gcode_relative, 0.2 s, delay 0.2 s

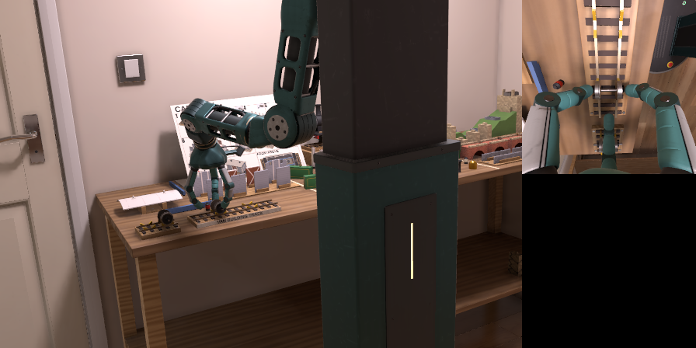R 436 93 52, -3 0 -100, -83 56 3, 56, tips 0 -37 152, 32 18 153, -31 18 152. Base. Camera -787 611 436, 85 -46 -24, -49 -87 -7

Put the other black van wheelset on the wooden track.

G91 G1 X0.0 Y0.0 Z11.6 A0.0 B0.0 C0.0 S56.0
